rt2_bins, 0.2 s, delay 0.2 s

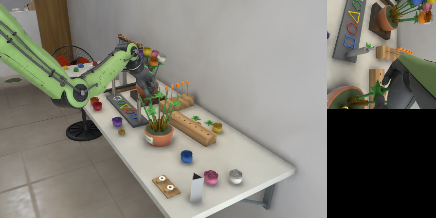R 609 -348 1010, -8 -52 -85, 94 25 -24, 12, tips 17 28 107, 18 67 108, 6 44 80, -10 40 66. Base. Camera -340 -830 1492, 81 37 -45, 42 -91 2

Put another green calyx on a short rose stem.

0 130 132 141 128 128 130 221 128 128 128 128 128 128 128 127 127 128 128 128 128 128 128
